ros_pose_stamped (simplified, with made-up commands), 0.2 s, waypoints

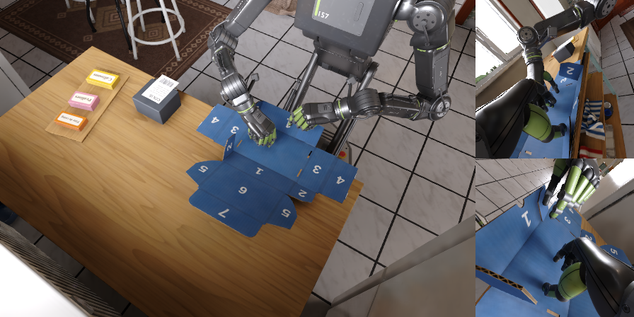R 419 -57 18, 10 0 -100, -4 100 0, 29, tips 15 16 124, 15 78 125, 6 43 74, -10 40 66, -21 40 59. L 327 34 63, 20 -32 -92, -46 80 -38, 28, tips 15 -18 124, 15 -78 126, 6 -44 75, -10 -40 66, -21 -39 60. Base. Camera 981 212 918, -44 -28 -85, -54 84 0
right_pose: {position: {x: 0.4187, y: -0.0572, z: 0.0175}, orientation: {x: -0.018, y: 0.999, z: 0.001, w: 0.050}}
right_gripper: {position: 0.0293}
right_thumb: {thumb_x: 0.0152, thumb_y: 0.0163, thumb_z: 0.1243}
right_index: {index_x: 0.0152, index_y: 0.0778, index_z: 0.1251}
right_middle: {middle_x: 0.0064, middle_y: 0.0434, middle_z: 0.0742}
right_ring: {ring_x: -0.0097, ring_y: 0.0400, ring_z: 0.0662}
right_little: {little_x: -0.0214, little_y: 0.0395, little_z: 0.0591}
left_pose: {position: {x: 0.3267, y: 0.0338, z: 0.0627}, orientation: {x: -0.253, y: 0.948, z: -0.186, w: 0.055}}
left_gripper: {position: 0.0276}
left_thumb: {thumb_x: 0.0150, thumb_y: -0.0182, thumb_z: 0.1243}
left_index: {index_x: 0.0151, index_y: -0.0778, index_z: 0.1255}
left_middle: {middle_x: 0.0065, middle_y: -0.0438, middle_z: 0.0747}
left_ring: {ring_x: -0.0096, ring_y: -0.0404, ring_z: 0.0662}
left_little: {little_x: -0.0213, little_y: -0.0392, little_z: 0.0595}
base: {forward: 0.0000, left: 0.0000, turn_left: 0.000}

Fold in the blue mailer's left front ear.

right_pose: {position: {x: 0.4166, y: -0.0569, z: 0.0033}, orientation: {x: -0.019, y: 0.999, z: -0.001, w: 0.045}}
right_gripper: {position: 0.0298}
right_thumb: {thumb_x: 0.0132, thumb_y: 0.0193, thumb_z: 0.1243}
right_index: {index_x: 0.0152, index_y: 0.0825, index_z: 0.1262}
right_middle: {middle_x: 0.0063, middle_y: 0.0434, middle_z: 0.0745}
right_ring: {ring_x: -0.0095, ring_y: 0.0397, ring_z: 0.0656}
right_little: {little_x: -0.0212, little_y: 0.0396, little_z: 0.0590}
left_pose: {position: {x: 0.3296, y: 0.0347, z: 0.0615}, orientation: {x: -0.249, y: 0.949, z: -0.187, w: 0.052}}
left_gripper: {position: 0.0294}
left_thumb: {thumb_x: 0.0161, thumb_y: -0.0161, thumb_z: 0.1244}
left_index: {index_x: 0.0148, index_y: -0.0778, index_z: 0.1257}
left_middle: {middle_x: 0.0065, middle_y: -0.0438, middle_z: 0.0748}
left_little: {little_x: -0.0211, little_y: -0.0393, little_z: 0.0596}
base: {forward: -0.0004, left: -0.0002, turn_left: 0.000}
